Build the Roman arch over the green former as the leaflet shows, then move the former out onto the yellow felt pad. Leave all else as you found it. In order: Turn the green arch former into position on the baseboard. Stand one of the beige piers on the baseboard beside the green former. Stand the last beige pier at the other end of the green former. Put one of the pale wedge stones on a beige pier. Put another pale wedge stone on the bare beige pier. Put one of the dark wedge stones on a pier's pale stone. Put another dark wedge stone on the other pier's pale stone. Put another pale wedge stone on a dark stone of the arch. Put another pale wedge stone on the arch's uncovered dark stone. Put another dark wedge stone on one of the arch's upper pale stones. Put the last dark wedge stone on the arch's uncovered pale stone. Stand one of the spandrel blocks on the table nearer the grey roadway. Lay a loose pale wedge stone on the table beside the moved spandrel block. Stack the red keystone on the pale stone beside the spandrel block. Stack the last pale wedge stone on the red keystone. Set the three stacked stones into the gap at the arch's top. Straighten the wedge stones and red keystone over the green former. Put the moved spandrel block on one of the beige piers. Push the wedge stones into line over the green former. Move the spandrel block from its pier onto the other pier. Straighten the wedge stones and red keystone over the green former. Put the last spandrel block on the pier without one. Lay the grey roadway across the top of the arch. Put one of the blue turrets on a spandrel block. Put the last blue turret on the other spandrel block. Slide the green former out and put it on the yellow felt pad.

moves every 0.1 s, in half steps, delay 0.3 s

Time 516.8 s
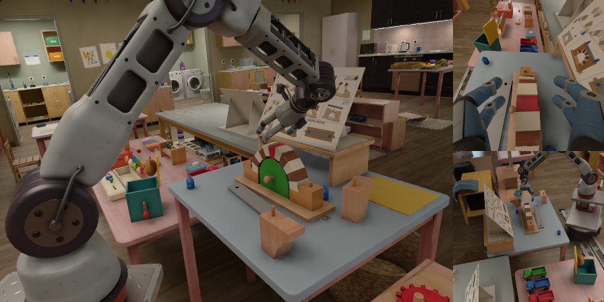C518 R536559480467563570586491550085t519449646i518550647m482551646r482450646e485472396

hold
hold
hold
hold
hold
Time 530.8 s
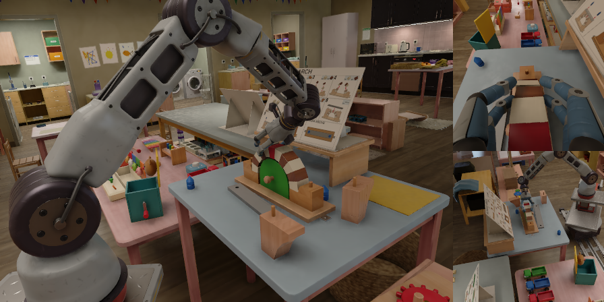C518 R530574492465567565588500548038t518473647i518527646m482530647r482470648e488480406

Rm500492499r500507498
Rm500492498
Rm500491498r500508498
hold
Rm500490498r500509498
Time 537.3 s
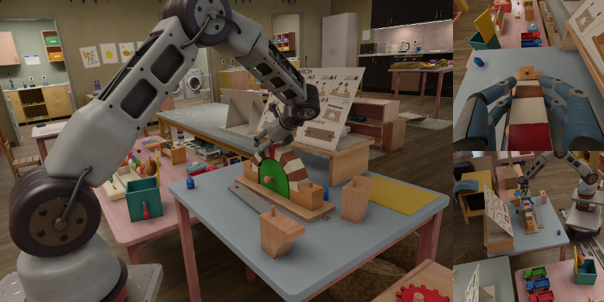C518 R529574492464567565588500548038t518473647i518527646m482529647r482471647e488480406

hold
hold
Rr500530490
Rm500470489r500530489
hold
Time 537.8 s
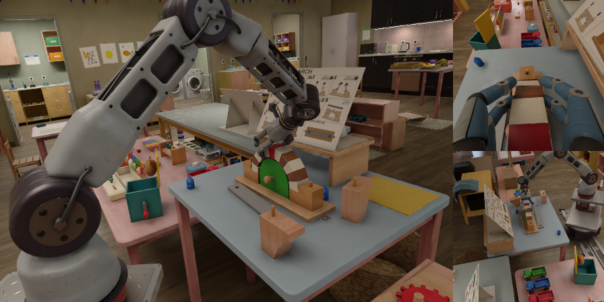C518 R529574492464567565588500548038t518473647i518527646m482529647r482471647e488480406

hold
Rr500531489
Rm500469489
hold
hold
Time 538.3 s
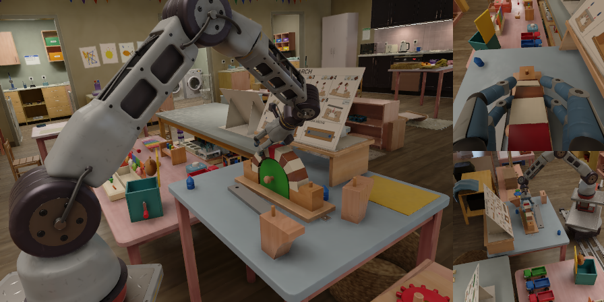C518 R529574492464567565588500548038t518473647i518527646m482529647r482471647e488480406

Rm500469488
Rr500532488
Rm500468488
hold
hold
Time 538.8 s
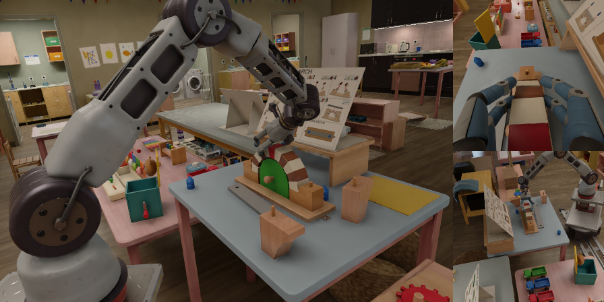C518 R529574492464567565588500548038t518473647i518527646m482529647r482471647e488480406

hold
Rm500467488r500533488
hold
Rm500467487r500533487
hold
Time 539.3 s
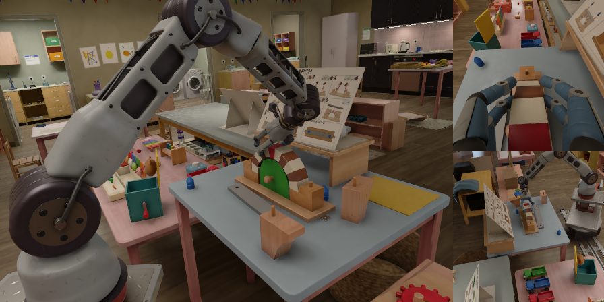C518 R529574492464567565588500548038t518473647i518527646m482529647r482471647e488480406

Rr500534487
hold
Rm500466487
hold
Rt500499500
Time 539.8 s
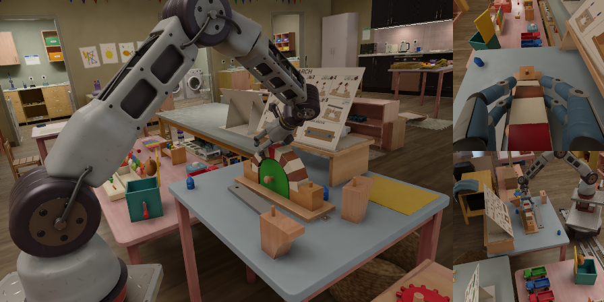C518 R529574492464567565588500548038t518473647i518527646m482529647r482471647e488480406

Rt500495500i500504500m500470488r500531488
Rt500492499i500508500m500474489r500527489
Rt500490500i500510500m500478491r500522491
Rt500490500i500511500m500483493r500517493
Ri500508500m500485494r500515494
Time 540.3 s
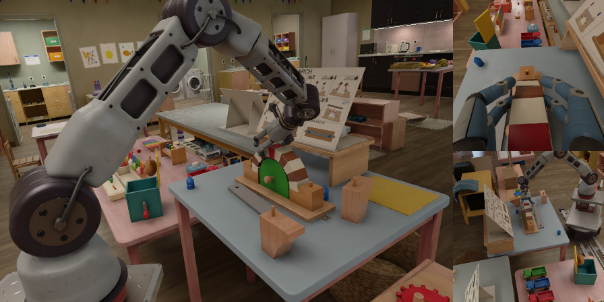C518 R529574492464567565588500548046t518469647i518530646m482529646r482471647e488480406

Rt500496500m500487496r500513495
Rm500489497r500510497
Rm500492498r500508498
Rm500494499r500506499
R501498498m500496499r500504499
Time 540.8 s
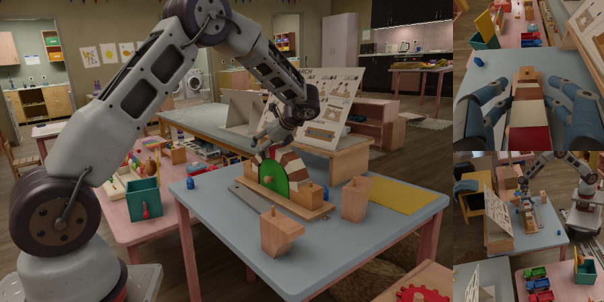C518 R529574492464567565588500548066t518459647i518541646m482529645r482471645e488480406

R505488489498500499500m500498500r500502500
R511474476497500497500m500501500r500500501
R516448467492500493500m500502501r500498501
R517424465484500491500m500504501r500496501
R507430448478500489500m500506501r500494500
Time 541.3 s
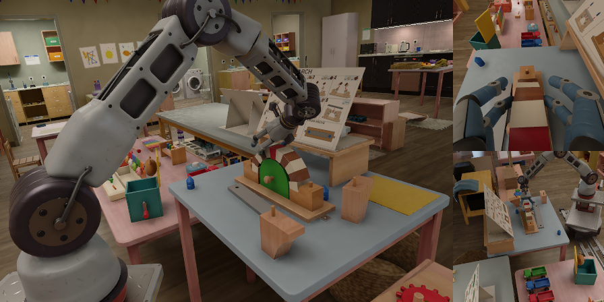C518 R531572490465568565588500548067t518459647i518541646m482531645r482469645e487478405

R495460421477500487500m500508501r500492501
R486490402477498487500m500507500r500493500
R484506395475498486500m500505500
R484516395475498486500r500497500
R484520395475498486500
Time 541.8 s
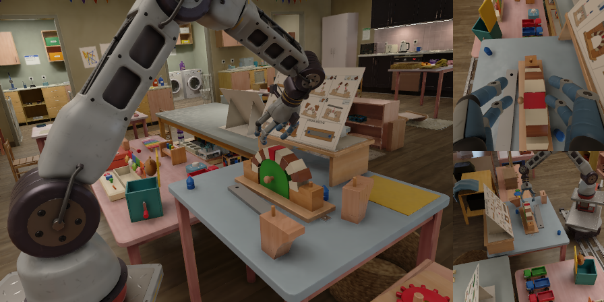C518 R532560473473581552588499548067t518459647i518541646m482539647r482461647e477467396

R486522395474500488500
R483520397474500488500
R483520397476498489500
R483520397477498487500
R484520395475498486500
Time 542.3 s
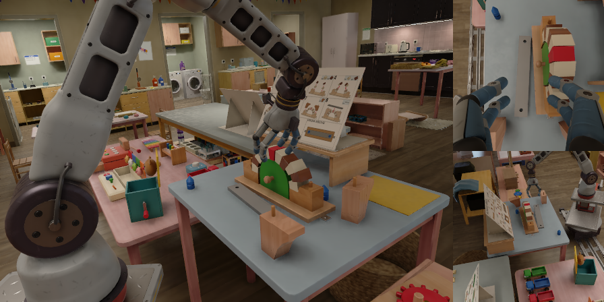C518 R528565445483593534587499549067t518458647i518541646m482541646r482458647e468458386

R483520397475498486500
R486522402474500488500
R485520406476500489500
R487518419480500490500
R489518432484498491500
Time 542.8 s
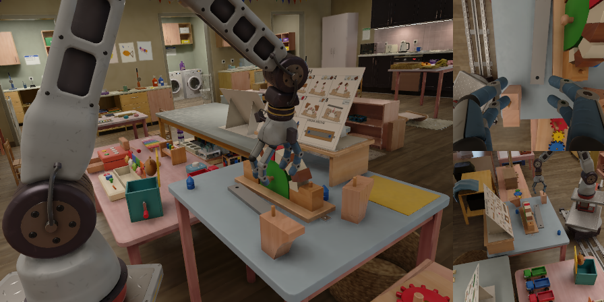C518 R524571416495599512587499550067t518458647i518541646m482541646r482458647e459453378

R494522456487498494500
R496522478492500498500
R500518494
R499510498498500499500
hold
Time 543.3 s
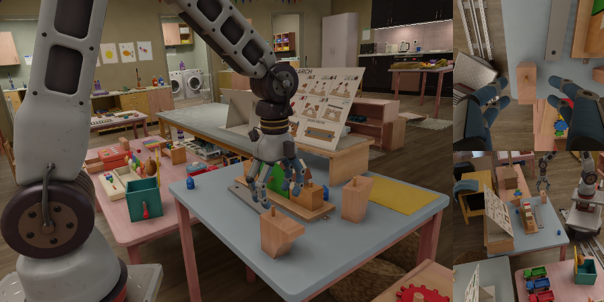C518 R523576403500600502586499551067t518458647i518541646m482541646r482458647e456451375

hold
R500500500
hold
hold
hold
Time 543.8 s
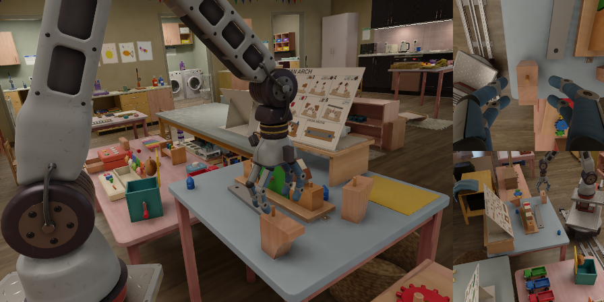C518 R522577403501600501586499551067t518458647i518541646m482541646r482458647e457452376

hold
hold
hold
hold
hold
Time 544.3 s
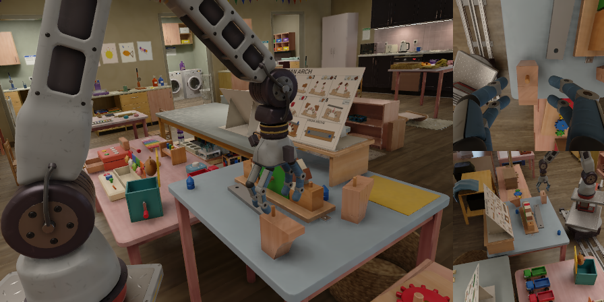C518 R522577403501600501586499551067t518458647i518541646m482541646r482458647e457452376

hold
hold
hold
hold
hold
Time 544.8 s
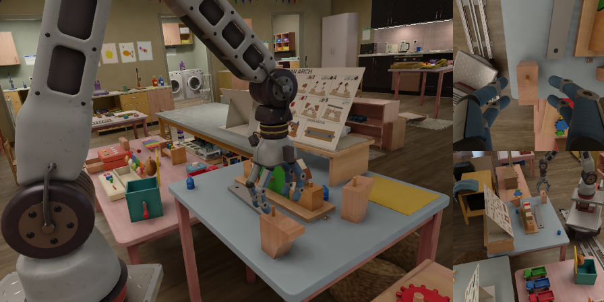C518 R522577403501600501586499551067t518458647i518541646m482541646r482458647e457452376

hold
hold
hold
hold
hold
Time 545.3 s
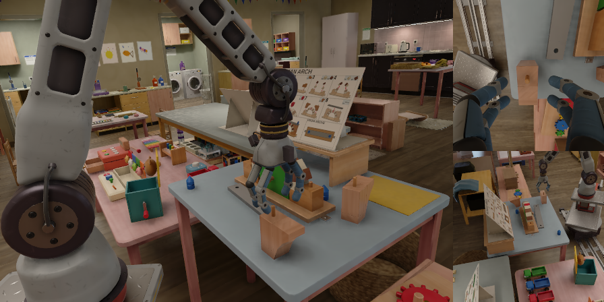C518 R522577403501600501586499551067t518458647i518541646m482541646r482458647e457452376

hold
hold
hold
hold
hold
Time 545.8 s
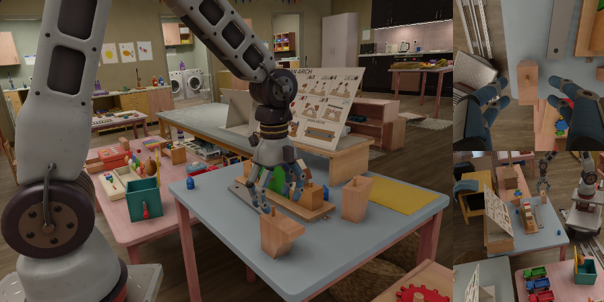C518 R522577403501600501586499551067t518458647i518541646m482541646r482458647e457452376

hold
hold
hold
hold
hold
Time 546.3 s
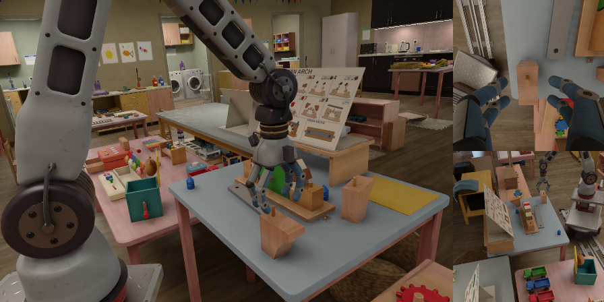C518 R522577403501600501586499551067t518458647i518541646m482541646r482458647e457452376

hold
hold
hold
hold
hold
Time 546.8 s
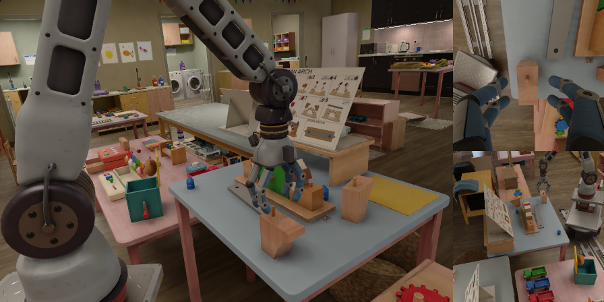C518 R522577403501600501586499551067t518458647i518541646m482541646r482458647e457452376

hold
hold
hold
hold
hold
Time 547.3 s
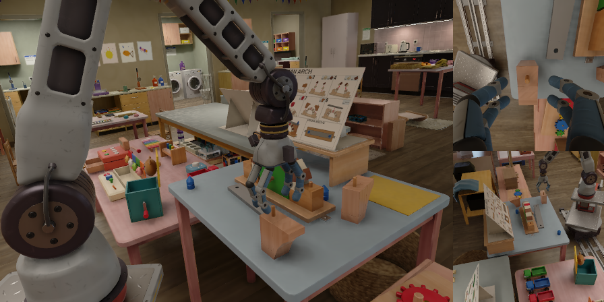C518 R522577403501600501586499551067t518458647i518541646m482541646r482458647e457452376

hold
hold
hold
R500504500m500499500
R501520498t500504500i500496500m500496500r500504500
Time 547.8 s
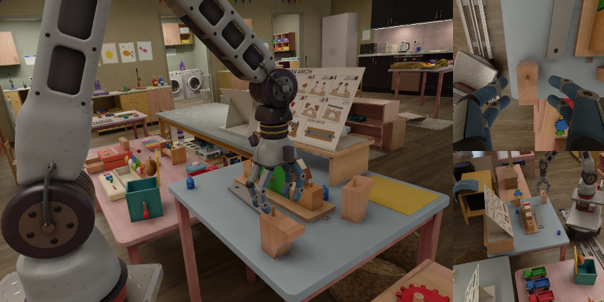C518 R522577403501600501586499551067t518458647i518541646m482541646r482458647e457452376

R499540496500502500500t500505500i500495500m500495500r500505500
R499554496t500505500i500495500m500495500r500505500
R499556498t500505500i500495500m500495500r500505500
R500550500t500505500i500495500m500495500r500505500
R500538500t500505500i500495500m500495500r500505500
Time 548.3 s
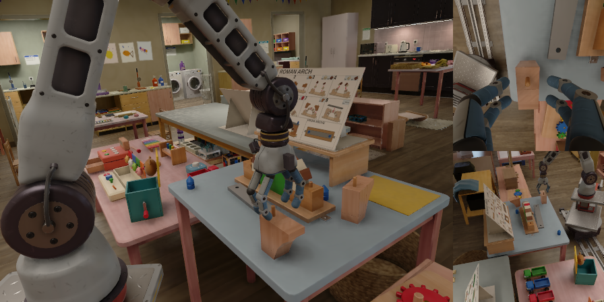C518 R523586402500600501587499550057t518463647i518537646m482537646r482463647e461454377

R500524500t500505500i500495500m500495500r500505500
R498514499t500505500i500495500m500495500r500505500
R500506500t500501500i500495500m500495500r500505500
Rt500501500i500498500m500499500r500502500
Rt500512497i500483496m500484496r500516496
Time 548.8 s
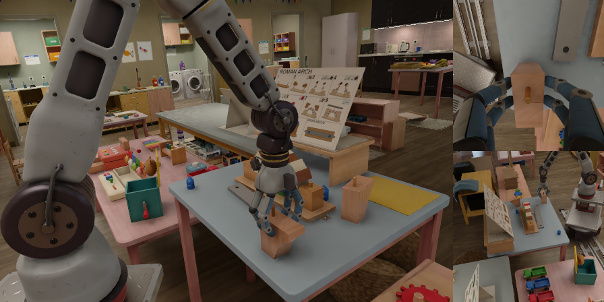C518 R522593402501600501587499550045t518470647i518531647m482531647r482469647e467457379

Rt500523493i500469489m500469489r500531489
Rt500530488i500460482m500459482r500540482
R500498500i500460482m500460482
R500482500
R500460506t500528489
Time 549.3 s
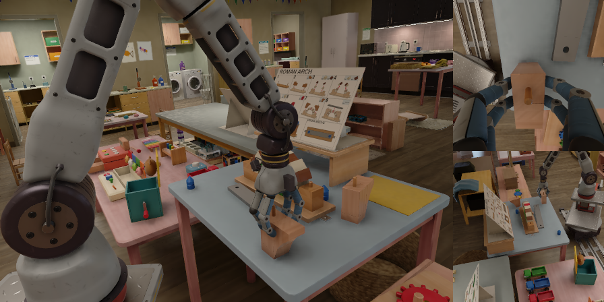C518 R522593402501600501587499550041t518472646i518529646m482529646r482471646e467457380

R501434525
R500420548
R499420571
R499428587
R498440597
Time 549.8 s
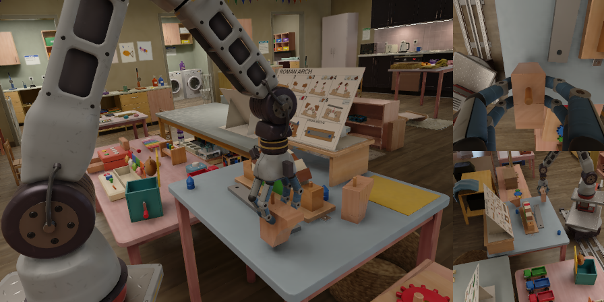C518 R522582407501600501587499550041t518472646i518529646m482529646r482472646e460453379

R498446602
R498452604
R498452604
R498454604
R500454604
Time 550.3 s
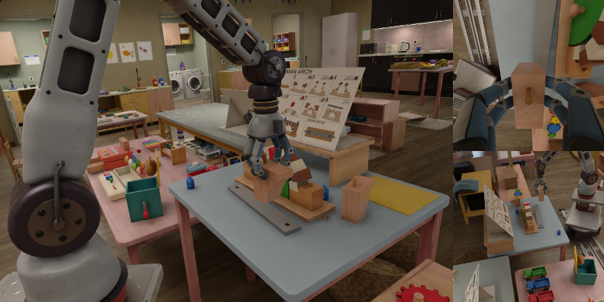C518 R521566431501600501587499550041t518472646i518529646m482529646r482472646e456453385

R500454604
R498454604
R498454604
R498454604
R500454604
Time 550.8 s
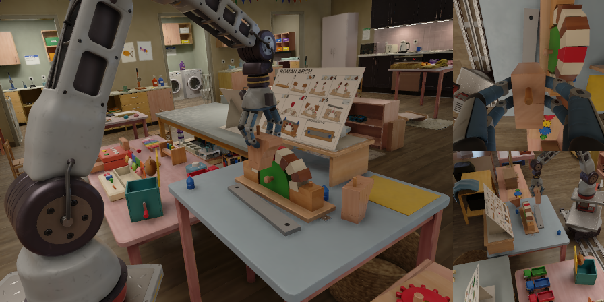C518 R521554458500600501587500550041t518472646i518529646m482529646r482472646e458457396

R500456604500498500500
R499462606
R497476608
R497504606
R499534598
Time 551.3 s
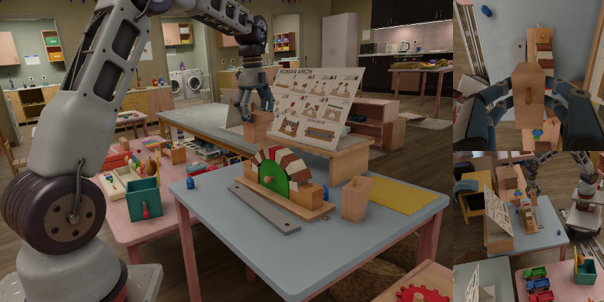C518 R520543485500600500586500551041t518472646i518529646m482529646r482472646e462466412

R501566573
R499582546
R500582521
R500570508
R500552500
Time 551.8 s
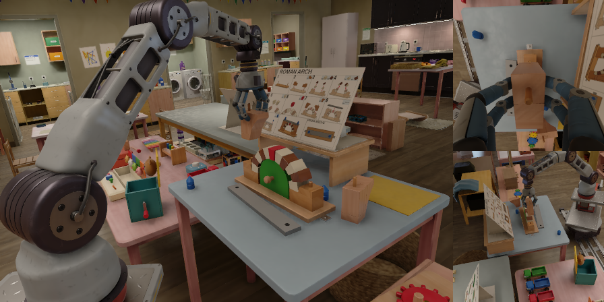C518 R519554507500600500586500551041t518472646i518529646m482529646r482472646e467481428

R500534500
R500516500
R500506500
hold
hold
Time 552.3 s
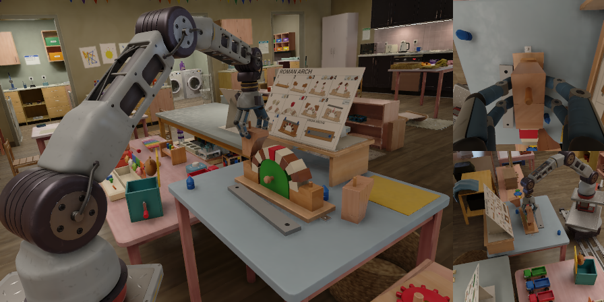C518 R519566508500600501586500551041t518472646i518529646m482529646r482472646e468484430

R500498500
hold
hold
hold
hold
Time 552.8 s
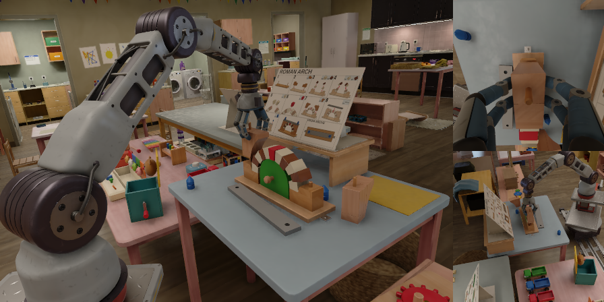C518 R519566508500600501586500551041t518472646i518529646m482529646r482472646e468484430

hold
hold
hold
hold
hold
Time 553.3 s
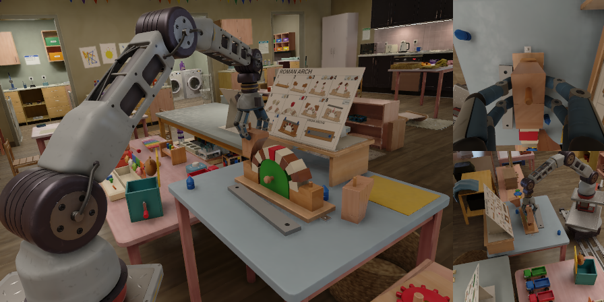C518 R519566508500600501586500551041t518472646i518529646m482529646r482472646e468484430

hold
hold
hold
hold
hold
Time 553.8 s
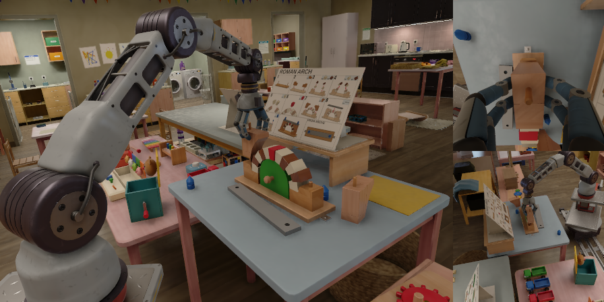C518 R519566508500600501586500551041t518472646i518529646m482529646r482472646e468484430

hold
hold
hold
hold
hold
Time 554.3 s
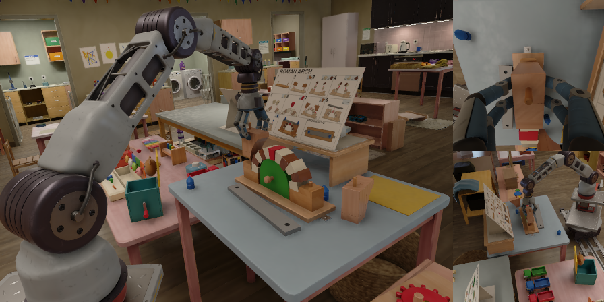C518 R519566508500600501586500551041t518472646i518529646m482529646r482472646e468484430

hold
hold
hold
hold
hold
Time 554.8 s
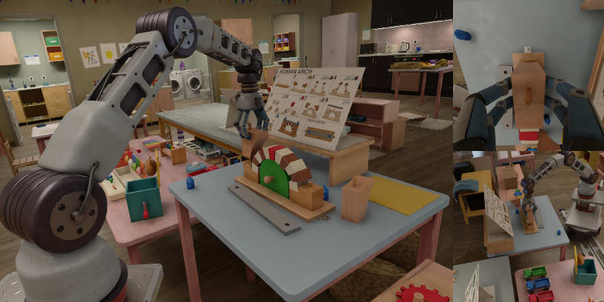C518 R519566508500600501586500551041t518472646i518529646m482529646r482472646e468484430

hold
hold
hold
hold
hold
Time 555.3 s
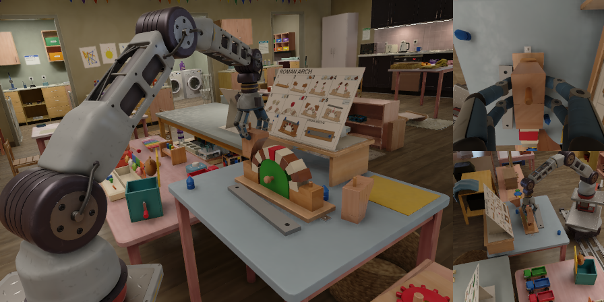C518 R519566508500600501586500551041t518472646i518529646m482529646r482472646e468484430

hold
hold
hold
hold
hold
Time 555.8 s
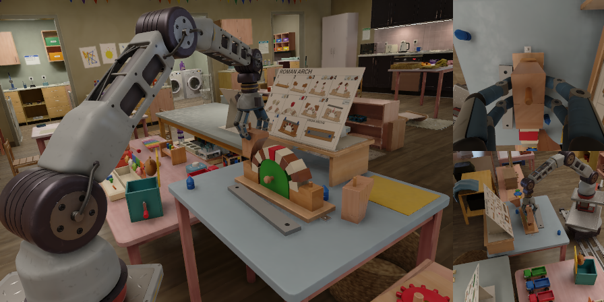C518 R519566508500600501586500551041t518472646i518529646m482529646r482472646e468484430

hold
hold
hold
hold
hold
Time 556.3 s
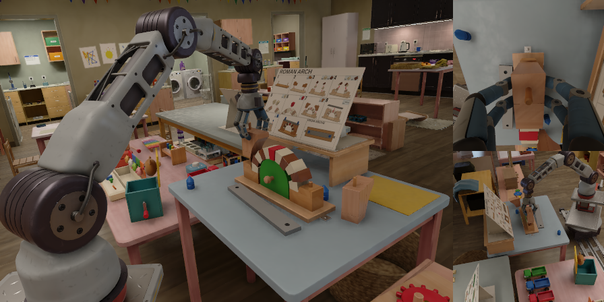C518 R519566508500600501586500551041t518472646i518529646m482529646r482472646e468484430

R501504498502500501500
R501510498504498501500
R501514498
R500514500
R500518500
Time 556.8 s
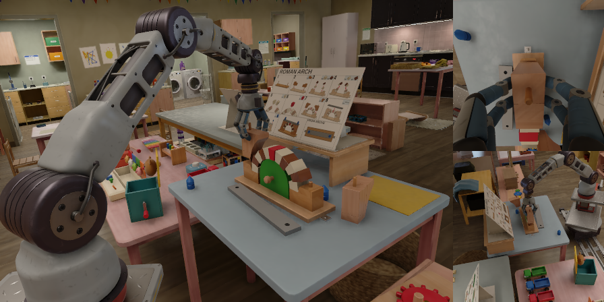C518 R519568508500600502586499551041t518472646i518529646m482529646r482472646e469484430

R500520500
R500516500
R500510500
hold
hold
